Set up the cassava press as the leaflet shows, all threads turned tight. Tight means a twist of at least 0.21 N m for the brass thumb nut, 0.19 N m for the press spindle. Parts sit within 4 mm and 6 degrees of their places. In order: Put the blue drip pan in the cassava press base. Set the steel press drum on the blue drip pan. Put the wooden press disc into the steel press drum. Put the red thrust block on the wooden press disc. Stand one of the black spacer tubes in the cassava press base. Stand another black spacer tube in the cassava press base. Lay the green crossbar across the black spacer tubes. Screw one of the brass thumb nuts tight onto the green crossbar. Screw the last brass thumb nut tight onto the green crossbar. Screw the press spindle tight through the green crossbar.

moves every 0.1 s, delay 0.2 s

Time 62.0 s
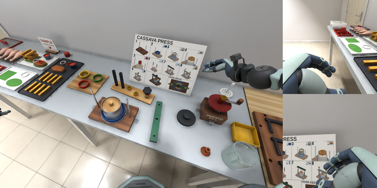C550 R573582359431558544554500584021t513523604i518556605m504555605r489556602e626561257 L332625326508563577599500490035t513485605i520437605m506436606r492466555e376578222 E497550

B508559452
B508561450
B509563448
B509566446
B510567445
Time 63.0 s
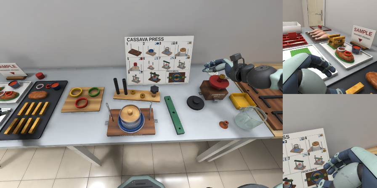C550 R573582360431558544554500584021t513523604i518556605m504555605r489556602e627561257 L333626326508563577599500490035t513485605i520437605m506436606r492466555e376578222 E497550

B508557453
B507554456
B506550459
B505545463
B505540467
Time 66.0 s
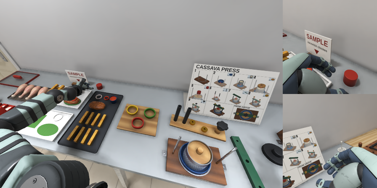C542 R641585277478558579596500527021t513523604i518556605m504555605r489556602e612564165 L439629413558563552567500426035t513485605i520437605m506436606r492466555e402581306 E539542

hold
hold
hold
hold
hold
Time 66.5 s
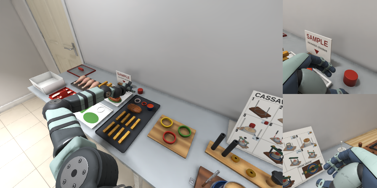C539 R648586243497558582600500503021t513523604i518556605m504555605r489556602e594565140 L484630422568563537548500412035t513485605i520437605m506436606r492466555e423582327 E553539

hold
L500500500t500499500m500501500
L504503508t500503500i500497500m500497500
L509507518t500506500i500493500m500494500
L512511527t500510500i500490500m500491500
L512513532t500511500i500489500m500490500
L509510527m500492500
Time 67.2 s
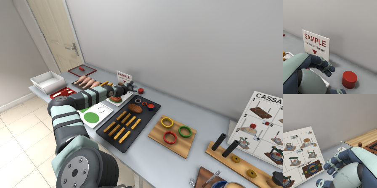C539 R649585243497558582600500503021t513523604i518556605m504555605r489556602e594565141 L487632428568563537548500412043t513488605i520432606m506432606r492466555e432579334 E553539

L505507518t500505499m500495499
L501503508
L499499501
hold
hold
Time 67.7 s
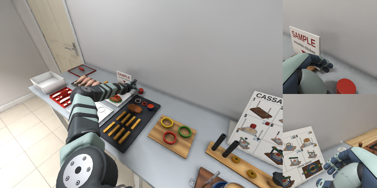C539 R648586242497558582600500503021t513523604i518556605m504555605r489556602e593565140 L490637438568563537548500412062t512498604i520423606m506423605r492466555e443577340 E553539

L504509502
L508519505
L511521506
L512519506
L511514505
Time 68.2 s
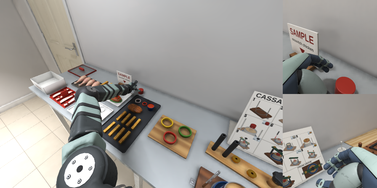C539 R648586242497558582600500503021t513523604i518556605m504555605r489556602e594565140 L492642440568563537548500412063t512499604i520423606m506423605r492466555e451579343 E553539

L510510503
L506505501
hold
hold
hold
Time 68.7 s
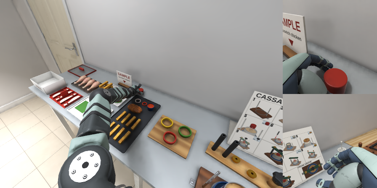C539 R648586242497558582600500503021t513523604i518556605m504555605r489556602e593565140 L497649443568563537548500412063t512499604i520423606m506423605r492466555e458583345 E553539

hold
L499496498t500497500i500501500m500502500
L498494497t500493500i500504500m500505500
Lm500505500
Lt500494500i500504500m500505500
Lt500495500i500504500m500505500
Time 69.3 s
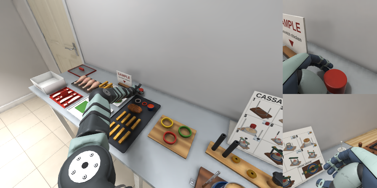C539 R648586242497558582600500503021t513523604i518556605m504555605r489556602e594565140 L496647443568563538548500412056t513494604i520426606m506426605r492466555e457582345 E553539

Lt500495500i500504500m500505500
Lt500496500i500504500m500505500
Lt500496500i500504500m500505500
Lt500496500i500505500m500505500
Lt500501500i500505500m500499500
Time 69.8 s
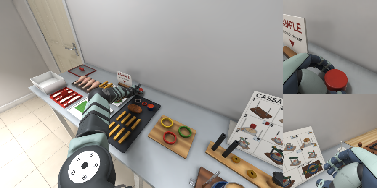C539 R648586242497558582600500503021t513523604i518556605m504555605r489556602e594565140 L496647443568563537548500412043t513488604i520432606m506433605r492466555e457582345 E553539

Lt500501500i501500500m500501500
Lt501493499i500502499m500503499
L500497498t501485498i499505499m500507499r500500498
L500490498t501481497i499508499m499508498
L500482497500501500500t502483497r500500497
L505479490500504500500t502483497i499510499m500510498
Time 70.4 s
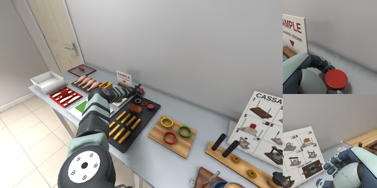C539 R648586242497558582600500503021t513523604i518556605m504555605r489556602e594565140 L496647442568563537548500412038t512486604i520435605m505435605r492466554e456581344 E553539

L511480482500507500500r500500498
L517480473501510500500r500500498
L521481467500512500500
L524480463500513500500r500500498
L526479462500514500500
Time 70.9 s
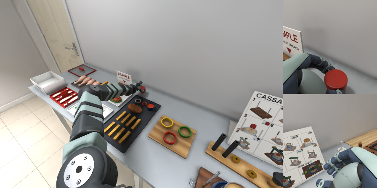C539 R648585242497558582600500503021t513523604i518556605m504555605r489556602e594565140 L503638433572563529537500407037t512485604i519435606m505436605r492466551e445575341 E553539

L526481462500514500500r500499498
L526482460500514500500
L525483460500513500500
L525483460500513499500r500499499
L525485459500513500500
